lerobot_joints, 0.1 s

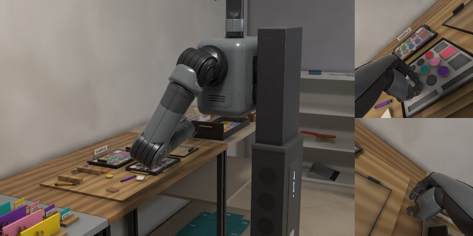R joints -9 57 -5 121 34 -63 35, 511 -386 131, 1 -1 -100, 100 -9 1, 16, tips 17 30 124, 25 63 124, 6 63 124, -13 40 67. L joints 19 31 -75 119 -11 -88 85, 393 -1 39, 1 0 -100, -100 -4 -1, 0, tips 15 -34 124, 24 -57 125, 6 -45 63, -14 -42 56. Torso joints 670. Base. Camera -609 1496 611, 50 -84 -21, -86 -51 -1
{"right_j1.pos": -8.6, "right_j2.pos": 56.9, "right_j3.pos": -5.3, "right_j4.pos": 120.5, "right_j5.pos": 34.1, "right_j6.pos": -63.2, "right_j7.pos": 34.9, "right_grip.pos": 17, "right_thumb_x.pos": 16.8, "right_thumb_y.pos": 30.5, "right_thumb_z.pos": 123.8, "right_index_x.pos": 25.0, "right_index_y.pos": 63.3, "right_index_z.pos": 124.3, "right_middle_x.pos": 5.6, "right_middle_y.pos": 62.7, "right_middle_z.pos": 124.2, "right_ring_x.pos": -13.1, "right_ring_y.pos": 40.2, "right_ring_z.pos": 66.7, "left_j1.pos": 19.3, "left_j2.pos": 30.9, "left_j3.pos": -74.5, "left_j4.pos": 118.6, "left_j5.pos": -11.3, "left_j6.pos": -88.1, "left_j7.pos": 84.6, "left_grip.pos": 0, "left_thumb_x.pos": 15.1, "left_thumb_y.pos": -34.5, "left_thumb_z.pos": 123.8, "left_index_x.pos": 24.3, "left_index_y.pos": -56.6, "left_index_z.pos": 125.2, "left_middle_x.pos": 5.6, "left_middle_y.pos": -45.0, "left_middle_z.pos": 63.1, "left_ring_x.pos": -13.5, "left_ring_y.pos": -42.5, "left_ring_z.pos": 56.3, "t1.pos": 669.8, "forward.pos": 0.0, "left.pos": 0.0, "turn_left.pos": 0.0}

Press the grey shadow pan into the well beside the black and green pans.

{"right_j1.pos": -8.0, "right_j2.pos": 56.8, "right_j3.pos": -5.6, "right_j4.pos": 119.9, "right_j5.pos": 34.2, "right_j6.pos": -63.2, "right_j7.pos": 34.8, "right_grip.pos": 17, "right_thumb_x.pos": 16.9, "right_thumb_y.pos": 30.5, "right_thumb_z.pos": 123.8, "right_index_x.pos": 24.9, "right_index_y.pos": 63.4, "right_index_z.pos": 124.3, "right_middle_x.pos": 5.6, "right_middle_y.pos": 62.8, "right_middle_z.pos": 124.1, "right_ring_x.pos": -13.1, "right_ring_y.pos": 40.1, "right_ring_z.pos": 66.1, "left_j1.pos": 18.9, "left_j2.pos": 30.5, "left_j3.pos": -75.0, "left_j4.pos": 115.7, "left_j5.pos": -11.8, "left_j6.pos": -85.8, "left_j7.pos": 85.3, "left_grip.pos": 1, "left_thumb_x.pos": 18.1, "left_thumb_y.pos": -47.3, "left_thumb_z.pos": 119.7, "left_index_x.pos": 23.3, "left_index_y.pos": -45.0, "left_index_z.pos": 120.4, "left_middle_x.pos": 5.6, "left_middle_y.pos": -45.0, "left_middle_z.pos": 63.0, "left_ring_x.pos": -13.4, "left_ring_y.pos": -42.0, "left_ring_z.pos": 56.6, "t1.pos": 669.5, "forward.pos": 0.1, "left.pos": 0.0, "turn_left.pos": 0.0}
